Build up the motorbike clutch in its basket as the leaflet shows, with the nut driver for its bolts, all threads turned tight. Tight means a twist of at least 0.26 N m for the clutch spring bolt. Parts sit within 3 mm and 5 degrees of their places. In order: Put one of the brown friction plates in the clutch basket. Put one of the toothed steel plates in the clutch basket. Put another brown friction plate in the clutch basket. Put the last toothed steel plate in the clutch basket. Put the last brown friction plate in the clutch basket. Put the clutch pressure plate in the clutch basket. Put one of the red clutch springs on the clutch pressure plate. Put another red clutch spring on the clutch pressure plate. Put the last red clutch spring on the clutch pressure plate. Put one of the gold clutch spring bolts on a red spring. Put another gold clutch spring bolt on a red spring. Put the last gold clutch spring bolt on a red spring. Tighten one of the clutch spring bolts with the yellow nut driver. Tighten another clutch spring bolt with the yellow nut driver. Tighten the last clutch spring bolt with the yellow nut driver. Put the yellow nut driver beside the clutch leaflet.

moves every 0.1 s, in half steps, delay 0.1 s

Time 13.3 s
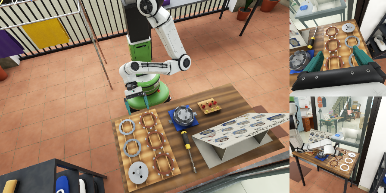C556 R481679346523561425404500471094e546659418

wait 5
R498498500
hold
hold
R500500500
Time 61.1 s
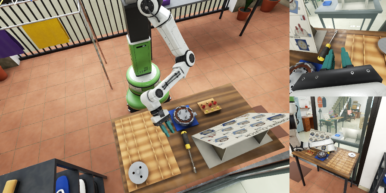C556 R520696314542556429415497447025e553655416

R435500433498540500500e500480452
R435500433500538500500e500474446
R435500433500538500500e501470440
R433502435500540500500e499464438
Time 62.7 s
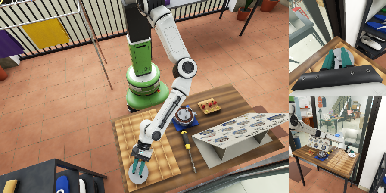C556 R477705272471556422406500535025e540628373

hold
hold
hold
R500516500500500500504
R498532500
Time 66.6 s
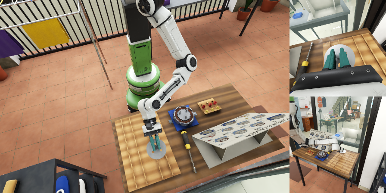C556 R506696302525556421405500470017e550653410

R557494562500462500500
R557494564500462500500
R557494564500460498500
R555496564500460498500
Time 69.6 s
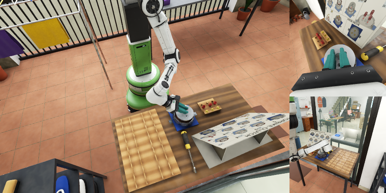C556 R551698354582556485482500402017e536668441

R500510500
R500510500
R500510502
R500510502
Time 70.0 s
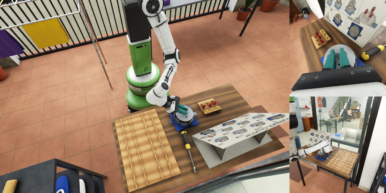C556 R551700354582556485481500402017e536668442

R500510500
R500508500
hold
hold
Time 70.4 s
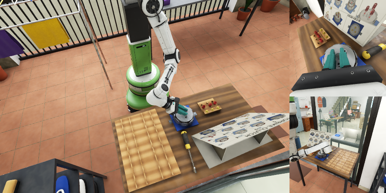C556 R551702354582556485481500402017e536668442

hold
R500498500500500500510
R500498500500500500506
hold
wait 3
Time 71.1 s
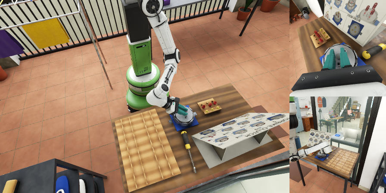C556 R551702354582556485481500402023e536668442

R500492500
R500478500
R512470505500504500500e516494511
R531472513500512502500e545480530
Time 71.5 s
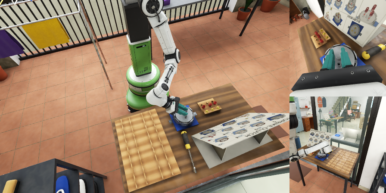C556 R551699354581556484481500402023e538667442

R557484524500522502500e576464553
R575498531502528502500e593446572
R583508536502532504500e593434584
R584512538502534506500e586422588
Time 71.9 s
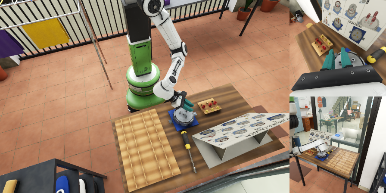C556 R564697359577557472465501406023e555657456

R582518540502534506500e574418585
R577524535504532504500e563418573
R563530529502530504500e548430554
R547534522502524504500e534448537
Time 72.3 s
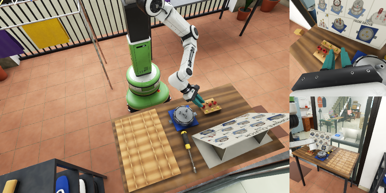C556 R581701367566560455444501417023e569641471

R531530515502518504500
R520522509500512502500
R510512504500506500500
hold
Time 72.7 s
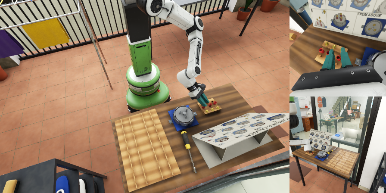C556 R587707370560561448434500424023e572635474

R500500500
hold
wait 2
R500518500
R500534500
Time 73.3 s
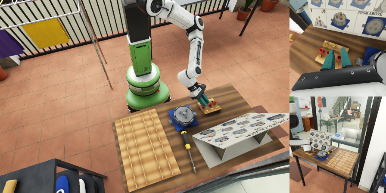C556 R587709370560561448434500425023e572636474

R500536498
R500526500
hold
hold
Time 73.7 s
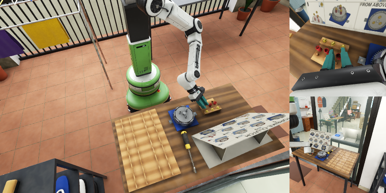C556 R587715370560561448434500425023e570638473

hold
R500500500500502500493
hold
hold
hold
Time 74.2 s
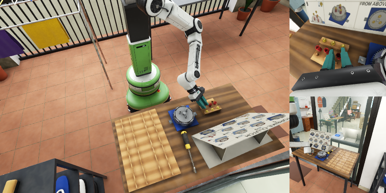C556 R587715370559561448434500425018e571638473

R498498500500500500493
hold
R500500500500500500493
R500500500500500500504
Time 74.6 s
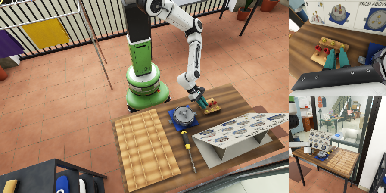C556 R587714370559561448434500425016e571638473

R500490500
R500474500
R496456498500500502500e510482506
R486440489502504502500e518474503
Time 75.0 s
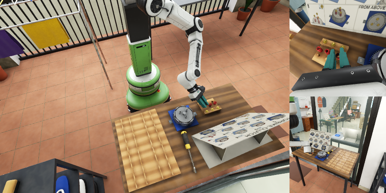C556 R587710369559562448433500425016e572636473

R467440475508510504500e529470483
R444452456512518508500e538472456
R426462445515524513500e539474436
R420466441515526513500e535476425
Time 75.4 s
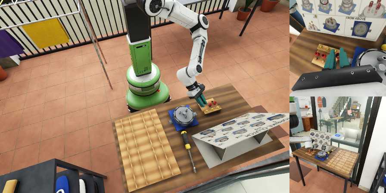C556 R576699361549569446425501434016e579630466

R420472441515526513500e529480419
R420484441515526513500e522486415
R428494447514524511500e513490420
R440502457512518508500e507496434
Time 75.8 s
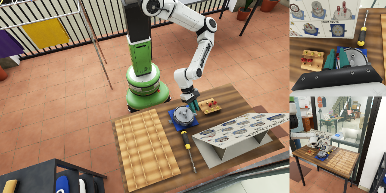C556 R560695349533578447414501449016e584627448

R457506470508514506500e500500452
R471508481506510506500
R485504487
hold
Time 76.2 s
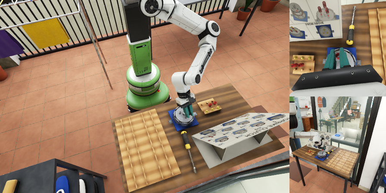C556 R553696344526582449411500455016e584627441

R498500500
hold
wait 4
R500500500
R500504500
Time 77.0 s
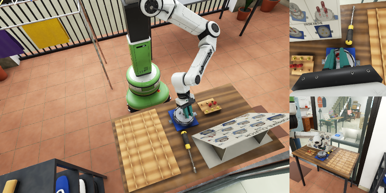C556 R553697344526582449411500455016e584627441

R500506500
R500506500
hold
R500502502
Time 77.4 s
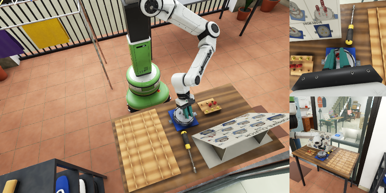C556 R553698344525582449411500455016e583627441

R498502504498500498500
R498502504494500498500
R498504504490500496500
R498506504486500493500
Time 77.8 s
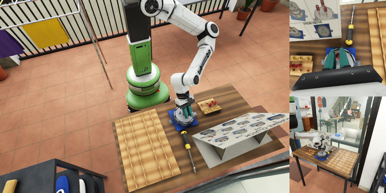C556 R553698345527580446411500455016e583628442

R498506504482500491500
R498504502482500491500
R500504502484500491500
R500506502486500491500
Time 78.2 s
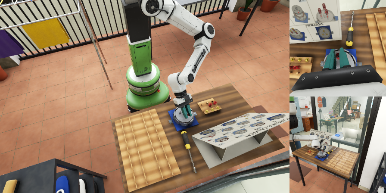C556 R552700345532571436411500455016e580633449

R500508502488500493500
R498508502490500496500
R498510502490500496500
R498510502492500496500e485518517
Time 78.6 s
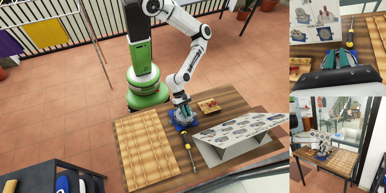C556 R552702346534564431411500455016e577637452

R500508502494500498500e487514513
R500504500e494508508
R500502500
hold
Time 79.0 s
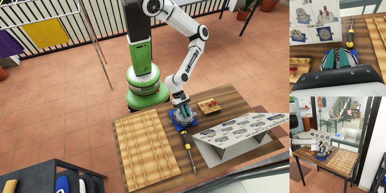C556 R552703346535562429411500455016e575639454

hold
R500500500500500500510
R500500500500500500506
hold
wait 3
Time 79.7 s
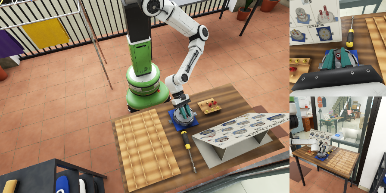C556 R552703346535562429411500455022e575639454

R500496502
R500484502
R504472502
R527470515500492500500
R555476530500484500500
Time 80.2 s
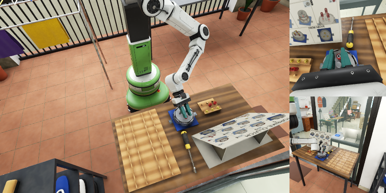C556 R553699347535562430411500455022e577636455

R580490545500478500500e502482552
R596502554500474498500e495486560
R604508558500472498500e496484558
R604510560500472500500e496482552
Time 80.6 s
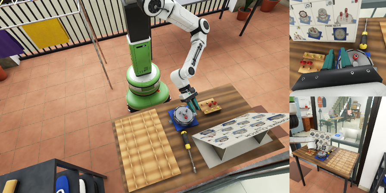C556 R568697355545561435418500443022e577633464

R600514558500472500500e492488546
R596522556500472500500e488496538
R578532547500476500500
R559536537500480498500
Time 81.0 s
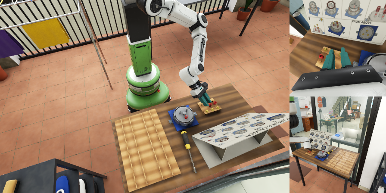C556 R589701367557561446432500427022e576631474

R537530524500486498500
R521522513500492500500
R508512506
R502504502500498500500
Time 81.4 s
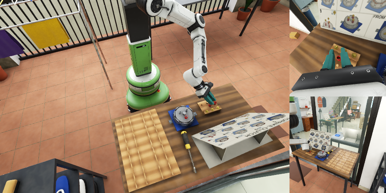C556 R598708373563561452440500420022e573633475

hold
hold
hold
hold
R500516500
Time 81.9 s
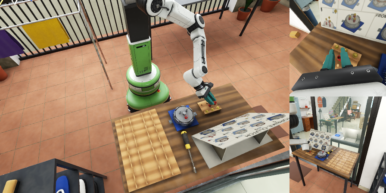C556 R598708373564561453440500420022e573633475

R500532498
R498534498
R498524500
R500514502
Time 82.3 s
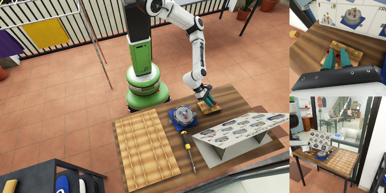C556 R598714373564561453440500420022e571636473

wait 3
R500498500500500500493
hold
hold
R500500500
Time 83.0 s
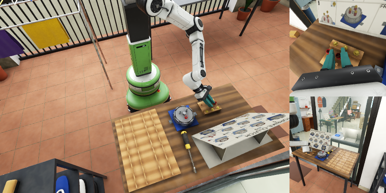C556 R598715373564561453440500420022e571636473

hold
R500500500500500500493
hold
R500500500500500500493
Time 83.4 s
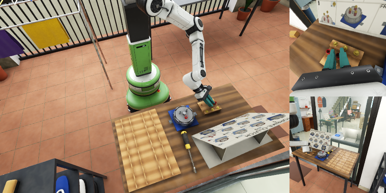C556 R598715373564561453440500420016e571636473

R500490500500500500504e498500506
R500474500
R492454498502504500500
R482440491504510502500
R465442482506520504500
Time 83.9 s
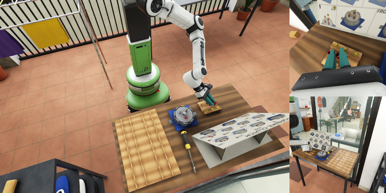C556 R598709373563561452440500420016e573634475

R447458476508528504500
R437474473510532506500e535456479
R433480471512534507500e535456471
R433480471512536507500e536452463
